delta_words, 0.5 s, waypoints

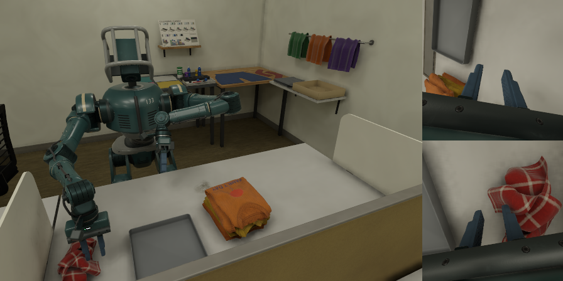R -350 650 524, 5 99 -14, -91 -1 -41, 31. L -196 577 868, 5 79 -62, -30 60 74, 32. Base. Camera 706, 0 46 89, 100 0 0

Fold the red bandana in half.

R left 1 down 34 near 1 L right 0 B500500500
